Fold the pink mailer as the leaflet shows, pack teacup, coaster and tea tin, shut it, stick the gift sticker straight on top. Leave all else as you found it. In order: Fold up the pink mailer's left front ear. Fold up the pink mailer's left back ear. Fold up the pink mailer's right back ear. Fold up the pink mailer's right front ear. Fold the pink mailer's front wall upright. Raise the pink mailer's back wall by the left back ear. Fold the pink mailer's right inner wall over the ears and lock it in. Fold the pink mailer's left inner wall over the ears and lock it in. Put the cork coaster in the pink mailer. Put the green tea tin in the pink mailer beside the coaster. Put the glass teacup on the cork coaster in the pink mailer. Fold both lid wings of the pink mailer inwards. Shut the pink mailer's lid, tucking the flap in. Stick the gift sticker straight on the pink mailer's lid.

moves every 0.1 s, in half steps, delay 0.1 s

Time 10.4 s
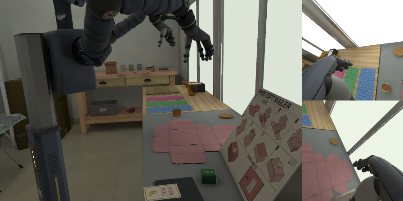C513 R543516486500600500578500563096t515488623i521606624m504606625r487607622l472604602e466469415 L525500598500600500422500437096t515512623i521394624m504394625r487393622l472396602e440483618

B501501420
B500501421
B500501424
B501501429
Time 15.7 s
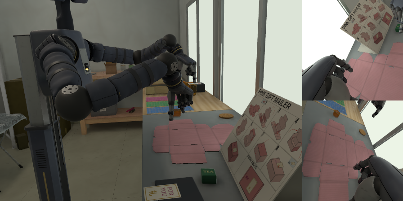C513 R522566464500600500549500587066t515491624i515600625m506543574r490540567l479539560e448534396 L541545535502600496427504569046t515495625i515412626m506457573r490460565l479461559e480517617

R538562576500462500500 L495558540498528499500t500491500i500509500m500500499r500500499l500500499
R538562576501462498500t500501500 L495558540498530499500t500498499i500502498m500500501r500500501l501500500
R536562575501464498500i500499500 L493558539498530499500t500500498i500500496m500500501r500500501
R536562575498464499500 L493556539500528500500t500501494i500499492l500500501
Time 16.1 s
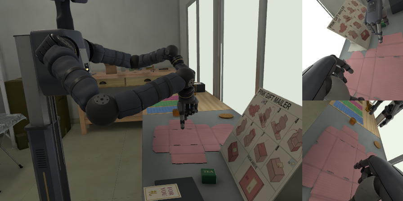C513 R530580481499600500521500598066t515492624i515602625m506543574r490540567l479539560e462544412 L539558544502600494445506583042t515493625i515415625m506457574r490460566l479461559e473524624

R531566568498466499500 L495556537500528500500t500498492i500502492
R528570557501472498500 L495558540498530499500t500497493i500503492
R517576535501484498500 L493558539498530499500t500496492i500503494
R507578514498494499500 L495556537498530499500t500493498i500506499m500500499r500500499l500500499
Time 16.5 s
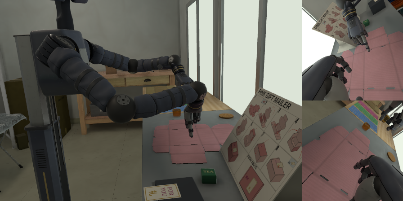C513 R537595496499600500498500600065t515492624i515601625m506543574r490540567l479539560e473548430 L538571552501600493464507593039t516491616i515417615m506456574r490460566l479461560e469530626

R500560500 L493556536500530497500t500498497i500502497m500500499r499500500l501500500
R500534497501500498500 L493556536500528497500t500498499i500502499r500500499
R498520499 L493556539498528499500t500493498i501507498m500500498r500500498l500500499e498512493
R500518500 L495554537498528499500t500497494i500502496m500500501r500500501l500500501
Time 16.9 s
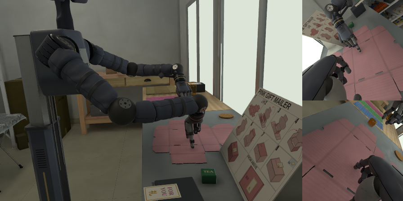C513 R537607496500600500496500600065t515492624i515601625m506543574r490540567l479539560e473552436 L537584561501600492486508599032t516486613i515421612m506456573r490460566l479461559e467535626

R500512500 L495536525500518500500t500495499i500504498m500500499r500500499l500500499
Lt500504498i500497497m500500501r500500501l500500501
Lt500499500i500501499l501500500
Rt500501501 Lt501490495i502508495m500500498r500500498l500500498
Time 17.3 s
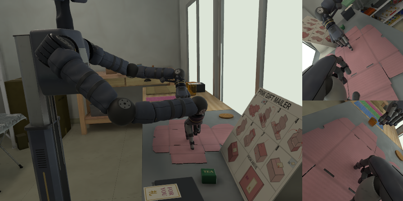C513 R537608496500600500497500600065t515492624i515601625m506543574r490540567l479539560e472552436 L536590565500600491496509600028t516483610i516424609m506457573r490460565l479461559e467537624

L503500500t500500497i500498499m500500501r500500501l500500501
Lr500500501l500500501
Rt500502500
R500508497
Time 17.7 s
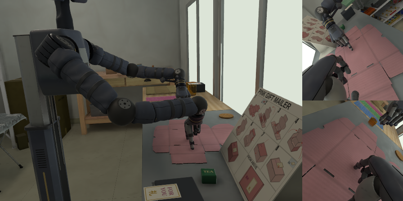C513 R537608496500600500497500600065t515492624i515601625m506543574r490540567l479539560e472552436 L536590565500600491496509600027t516482607i516423607m506457574r490460566l479461560e467537624

R501512498i500501500
R501514498t499502501
hold
hold
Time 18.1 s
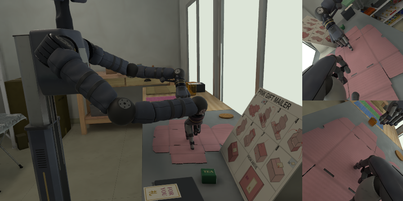C513 R537608496500600500497500600065t516492624i515601625m506543574r490540567l479539560e473552437 L536589565500600491496509600029t516483607i516422607m506457574r490460566l479461560e467537624

hold
R483514501499498502500t499503501 L506518500
R465514507499496502500 L507536498500502500500
R455514509499494502500t501503501 L507542498
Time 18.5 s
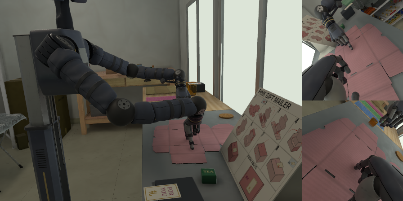C513 R536608497501600500496500600066t511491624i513601625m506543574r490540567l479539560e472552436 L536592565500600491497509600029t516483607i516422607m506457574r490460566l479461560e467537623

R451512511499492502500 L504540498
R448512511t507505502e483508480 L503538500
R448512511499494504500t509505502i505499501 L504538501
R448512511499492504500t510505502 L504540498
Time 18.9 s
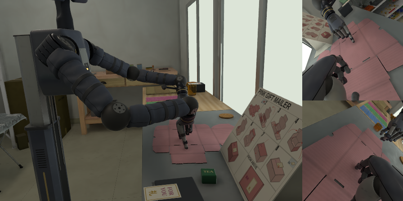C513 R528608499502600500492500600067t509491623i512602624m506543574r490540567l479539560e468554431 L537601565500600491497509600029t516483607i516422607m506457574r490460566l479461560e468541620

R453512510499492504500t511506502i506498501 L505538497
R465512507t511506502 L504522498
Rt511506502i505498501
Rt511506502i505498501
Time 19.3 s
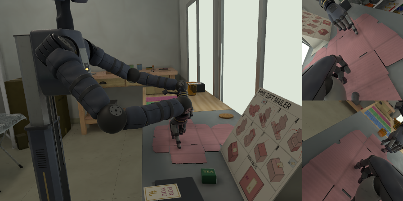C513 R521608500502600500488500599066t512491624i514602625m506543574r490540567l479539560e465555429 L538608564500600491497509600029t516483607i516422607m506457574r490460566l479461560e469544616

Rt511507502
R490510499t511507502i504497501 L493498499
R492498494t511507502i504496502 L455496494500504500500
R494486485i503494502 L417492490500508500500e453502562
R493486455 L400492489500510500500
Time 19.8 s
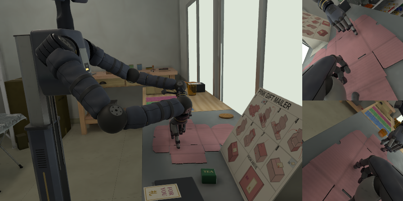C513 R521607500501600500488500599064t517494625i517601625m506543574r490540567l479539560e465555429 L534607563500600491499509600029t516483607i516422607m506457574r490460566l479461560e466544619

R494494432t498499500i498500500 L401496487500510500500
R498510446t493496499i497504499 L422516487500508500500
R499520476t492495499i497504499 L449534489
R501522493 L475532492
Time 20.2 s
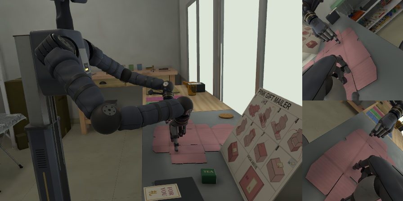C513 R520607489500600500488500599060t520496625i517599626m506543574r490540567l479539560e462554422 L514607561500600492505508600029t516483607i516422607m506457574r490460566l479461560e455545630

R501522498 L492520494
Rt496498499 L502510486
R502522494t495498499i499502499 L504504480
Rt495498499i499502499 L503498484
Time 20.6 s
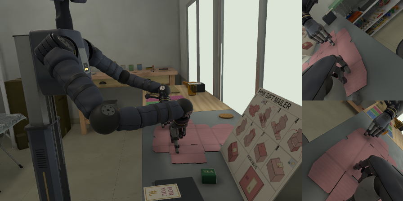C513 R520608489500600500488500599063t518493625i515600626m506543574r490540567l479539560e462554422 L510612558500600492506508599029t516484607i516422607m506457574r490460566l479461560e454547629

Rt494498499 L502488491
Ri499503499 L502474488
R502522494t493499499i499504498 L503462484
L502456473
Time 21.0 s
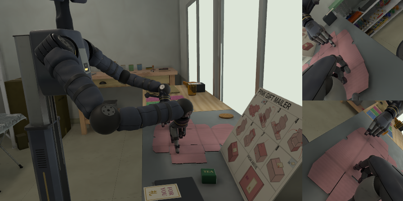C513 R520608489500600500488500599064t518492624i515599626m506543574r490540567l479539560e462554422 L510609557500600492506508600031t516485607i516422607m506457574r490460566l479461560e454546630

Rt493499499i499504498 L503452463e517482499
Rt492499500i499505498 L500456450t500497499e523486491
L499466439e525494482
Ri500506497 L498480431t500496499
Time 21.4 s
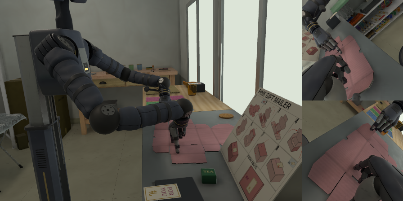C513 R520608489500600500488500599064t516492624i515599626m506543574r490540567l479539560e462554422 L510598552500600492505508600031t516486607i516422607m506457574r490460566l479461560e457543630

Rt494499499i500506497 L498498428t500497499
Ri500507497 L499518433
Rt493499499i500507496 L499532442
Ri500508496 L501544456t500502500
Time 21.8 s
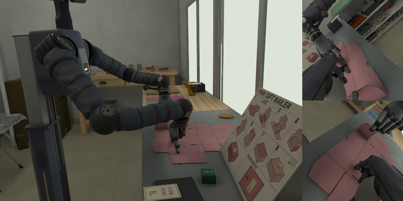C513 R520608489500600500488500599064t516493624i515600625m506543574r490540567l479539560e462554422 L509596537500600492506508599026t516481606i516422607m506457574r490460566l479461560e462544623

Ri500507496 L503548466t500503501
Ri500505498 L503542471t500503500
Ri500501500 L501534477t500501500i500503500
Ri500499501 L504506495t500497500m500500499r500500499
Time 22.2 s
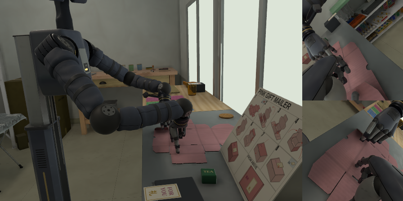C513 R520608489500600498489502599068t516492624i515607622m506543574r490540567l479539560e462554422 L509605529500600492506508599028t516483607i516422607m506457574r490460566l479461560e464549616

Rt492500499i500498502 L504478517t500494499i500505499m500500497r500500497l500500498
Rt492500499i500497502 L507468535t501493499i501505499
Ri501495502 L507474545t501493499i501505499m500500497r500500497l501500497
Ri501495502 L509486552t500497500i500502500m500500497r500500497
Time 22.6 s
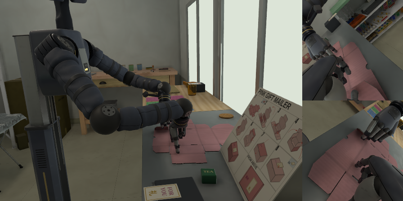C513 R520608489500600499489501599068t516492624i514607623m506543574r490540567l479539560e462554422 L509602532500600492506508599021t516478606i517427607m506456572r490460564l478461558e463548619

Rt492501499i501494502 L509496555t500498500i500501500r500499498l500499498
Rt492502500i501493503 L508504556t500498500i500502500e484486531
L509508552t501497499i501503499e485486527
Ri501492503 L508506531t501500501i500502502m500500505r500501505l501501504
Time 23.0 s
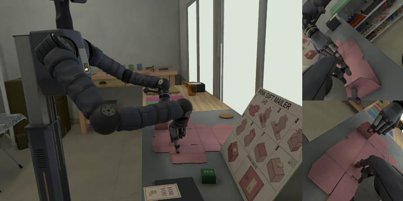C513 R520608489500600499489501599068t516491624i515605624m506543574r490540567l479539560e462554422 L509600544500600491506509599015t517474606i517430606m506456569r490459561l478460556e459545627

Rt497506502i500495502r500500499 Lt500499500i500502500
Rt499512503i500490503m500500497r500500497l501501498 Lt501492498i501508498m500500501r500500501l500500501
Rt499518503i500485504l501500497 Lt501489496i502511496m500500497r500500497l500500497
Rt499518503i500483504m500500497r500500497l501500497 L504502498t500501501i500499501m500500501r500500501l500500501
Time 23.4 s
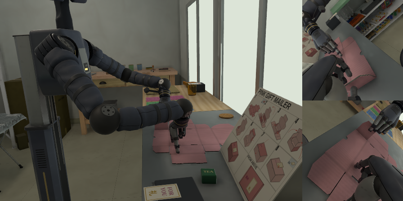C513 R520608489500600500489500599066t516492624i515604624m506543574r490540565l479539559e462554422 L510601548500600491506509599010t517470605i518435606m506457573r490460565l479461559e458544628

Rm500500497r500500497l501500497 Lt500499501i500501501m500500501r500500501l500500501
Rt498515503i500485504m500500497r500500497 Lt501494498i501505498m500500498r500499498l500499499
Rt498514503i500486503m500500497r500500497l500500498 Lt501490496i501510496r500500497l501500497
Rt498513503i500488503m500500497r500500497l500500498 Lt500504501i499497502m500500502r500500502l500500501
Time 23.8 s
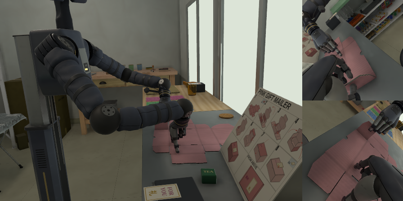C513 R520608489500600500488500599063t517495624i515602625m506543569r490540561l479539555e462554422 L510601548500600492506508599002t518466605i519440605m506456572r490460564l478460558e458544628

Rt498512502i500491502m500500497l500500498 Lt500503502i499495504m500500504l500501503
Rt498512502m500500497r500501497l500501498 Lt499502502i499496504m500500503r500500502l500500502
Rt498511502i500492502m500500497 L503504500t499498501i500503501m500500502r500500501l500500501
Rm500501498l500501499 Lt500498499i500502499m500500501
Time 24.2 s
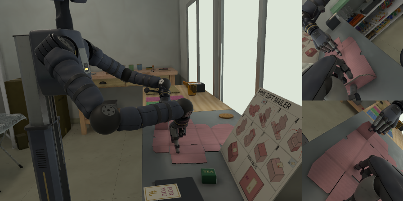C513 R520608489500600500488500599063t517494625i515600625m506543566r490540558l479540553e462554422 L510601548500600492506508599005t518467606i518439608m506456574r490460565l478461559e458544628

Rt498510502i500493502m500501498r499501499l500501499 Lt501492496i501507496m500500498r500500498l500500499
Ri500494502m500501499 Lt501488494i502510495m500500497r500500497l501500497
Rr500501499l500501499 Lt502488494i502510495m500500497r500500497
Rr500502499 L504500498t501489495i501506498m500500497r500500497l501499497
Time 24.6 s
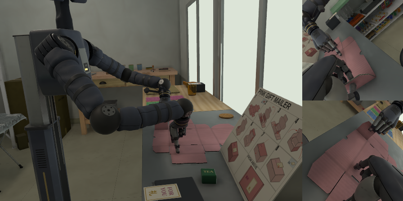C513 R520608489500600500488500599064t517493625i515601625m506545563r490541557l478541551e462554422 L510601549500600492506508599000t518464605i519446605m506456573r490460564l479461558e458544628

Lt502487494i501506498r500500497
L504502498t502484491i502509495m500500497r500500497l500500498
Lm500500497r500500497l500500498
Lt502483490i502511494m500500497l500500498
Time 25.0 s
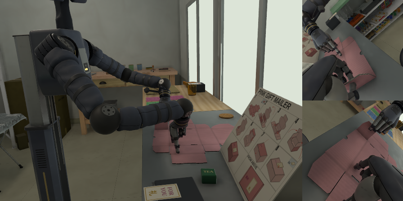C513 R520608489500600500488500599064t517494625i515601625m506545563r490543556l478542551e462554422 L510601549500600492506508599000t518463606i520448605m506454571r491460560l479460555e458544628

Lm500500497r500499498l500499498
Lm500500497l500499498
Li502512493m500500497r499499499
R501518496
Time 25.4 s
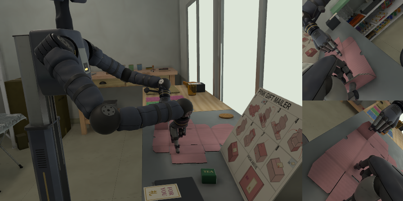C513 R520608489501600500488500599064t517494625i515601625m506545563r490543556l478542551e462554422 L510601549500600491506509599000t518462606i520448605m506454567r491459558l479459552e458544628

R500500497 L502502501m500500498r499499499l500499499
R500482500 L496500502
R501480511 L482500503m500501498r500499499
R499488523 L465500507500498500500
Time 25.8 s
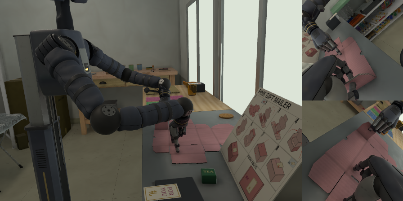C513 R520606489500600499488500599053t515501626i515594627m506545563r490543556l478542551e462553422 L510600549500600491506509599000t518462606i520448606m506454564r490458557l478458551e457544629

R497498526 L457500508500496500500
R499500520t500489498i500508498m500499508r500498507l501498506 L466500506500496500500
L486500501
R502502501
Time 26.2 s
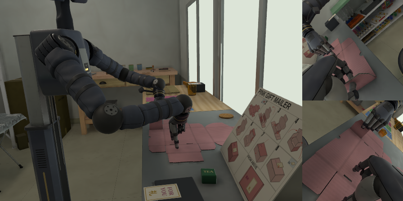C513 R520605494500600500488500599053t515501626i515594627m506544565r490542557l478541552e463554424 L502600550500600491503509600000t518462607i520448606m506455563r490458556l478458551e452543634

R501500498m500500505r500500502
Rr500500502l500500502
Rr500500502
R499502510r500500502l500500502 L487500502500498500500
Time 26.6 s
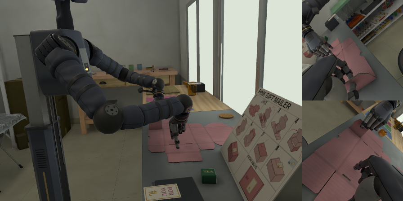C513 R520605494500600500488500599064t515492624i515599626m506543573r490541563l479540557e463554424 L502600550500600492503508600000t518462607i520448606m506455563r490458556l478458551e452543634

R500502521 L468500504500496500500
R499502526r500499501 L457502508500496500500
R499500526 L457502508500496500500
R501500524r500499501 L458502506499496502500
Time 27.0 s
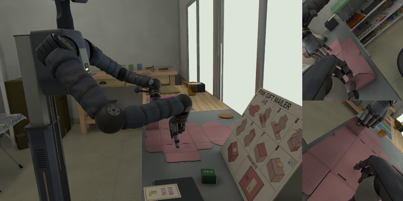C513 R520605497500600500488500599064t515492624i515599626m506543574r490541565l478540559e464555426 L496600551500600491501509600000t518462607i520448606m506455563r490458556l478458551e448543637

R501500524 L461502506499496502500
R501500517 L472502505502496501500
R500500506 L487500502
L497500500500500500500
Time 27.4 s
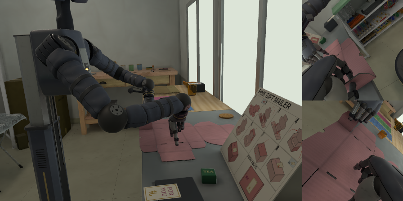C513 R520605502500600500488500599064t515492624i515600626m506543574r490540566l478540559e466555429 L489600552500600491498509600000t518462607i520448606m506455563r490458556l478458551e443541641

Li502512491r500499500
Lt502485491i502511492
R506506505500498500500 Lt501493496i501506497
R514514512500494500500 Lt500501500i501500500r500501500
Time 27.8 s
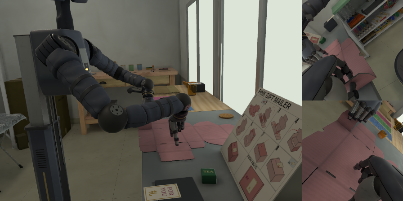C513 R520605502500600500488500599064t515492624i515600626m506543574r490540566l478540559e466555429 L488600552500600491497509600000t518462607i520448606m506455563r490457556l478458551e442541641

R511516512500494500500 Lt500502500i500498500
R505516504 Lt499500500i499500500
R500516500 L500486500500498500500t500501500i499499500
R498522499t499501500i500502499 L503466500500494500500t500502500i500498500
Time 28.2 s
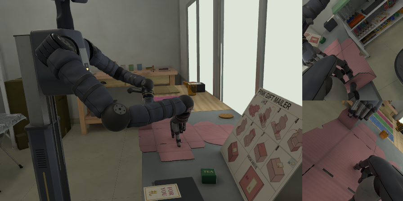C513 R522608504500600500485500599065t516492624i515600626m506543574r490540566l478540559e468555433 L488600552500600491497509600000t518463607i520446606m506455563r490458556l478458551e442541641

R498524499 L515460504500494500500t500511499i499489500m500501504r500501502l500501501
Ri500503499 L529468509500496500500t500507500i499493501m500501507r500501506l501502505
Rt499503501 L552482513t500506500i498491501m500502507l500501504
Rt499504501i500504498 L571496515i499496501m500500506l501502504
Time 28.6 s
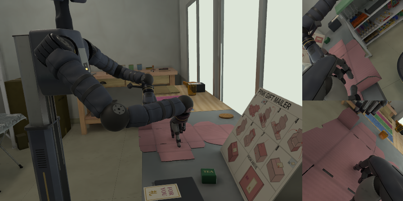C513 R522608504501600501485499599066t516490624i515598626m506543574r490540566l478540559e467556433 L491593553501600491494509599008t517471606i519438606m506456567r490459559l478459553e443539642

Rt498504501i500505498 L581512522t499507500i498491501m500500504r500500502l501502503
Rt498505501 L582524524t499503500i499498501m500500503r500500502l501501503
L582530527500498500500t499506501i499493500m500500502r500500502
L580532526t500501500i500498500r500500502e536506470
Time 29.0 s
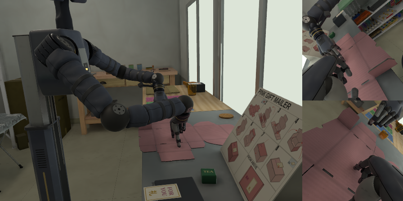C513 R522608504501600501485499599066t516491624i515599626m506543574r490540566l478540559e467556433 L507594558501600491494509599017t517476607i517431608m506457573r490460563l479462557e450540637

Rt498505501i500506497 L580532526t499505500i499494500r500500502l500500501
Rt498506501i500506497 L582532527t500502499i500499500l500500501
Ri500507497 L580532526t499505500i499495500l500500501
Ri500507497 L577534523
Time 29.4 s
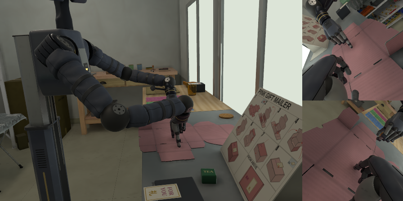C513 R522608504501600500485500599066t516491624i515599626m506543574r490540566l478540559e468556433 L524601564501600491493509599023t516480607i516426608m506457574r490459566l479461559e458542629

Rt498506502i500508496 L564538514
Rt497507502i499509496 L546544505
Ri500510496 L525538498
Ri500510495 L511524493
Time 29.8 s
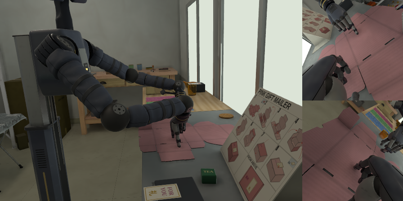C513 R522608504501600500485500599065t516492624i515601625m506543574r490540566l478540559e468556433 L537609567500600491493509599028t516483607i516423608m506457574r490459566l479461559e467545618

Ri500510495 L506514490
Ri500510495 L504508485
Ri500511495 L503502487
Ri500511495 L502494488
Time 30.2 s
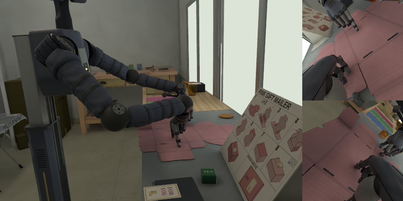C513 R522608504501600500485500599065t515493625i515602625m506543574r490540566l478540559e468556433 L539612565501600492493508599029t516484607i516423608m506457574r490459566l479461559e468546615

Ri500512494 L502482488
R499522502502498501500i500512494 L503468484
Ri500512494 L504458477t500497498
Ri500512494 L504452467e510480506
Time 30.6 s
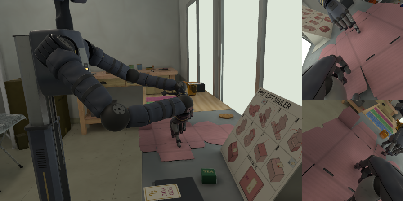C513 R522608504501600500485500599065t515493625i515602625m506543574r490540566l478540559e468556433 L539608564501600492493508599032t516486608i516423608m506457574r490459566l479461559e468544616

Rt497505500i500512494 L503456453t500495497e514480499
Ri500512494 L503462440
Rt497505500i500510495 L506476434
L506492431t500499499
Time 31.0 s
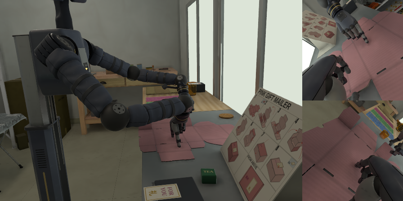C513 R522608504501600499484501599071t515490624i515608623m506543574r490540566l478540559e468555433 L539597556501600492493508599028t516483606i516423608m506457574r490459566l479461559e470540616

Ri500505497 L506508434
Rt497508502i500504497 L506522440t500501500
Rt497508502i500503498 L504534451
Ri500502498 L505542463t500502500
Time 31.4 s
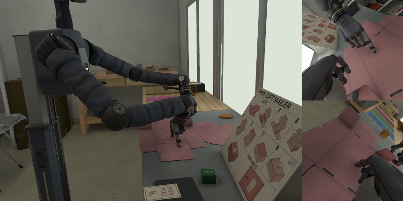C513 R522608504501600498485502599070t515491623i515609622m506543574r490540566l478540559e468555433 L540598542501600491493509599026t516481606i516423608m506457574r490459566l479461559e474542608

Rt497509502i500502498 L506544471
Ri500501499 L502540476t500503500
L479512490
Rt497510502i501500499 L447478510t500503500i500499500e474498567
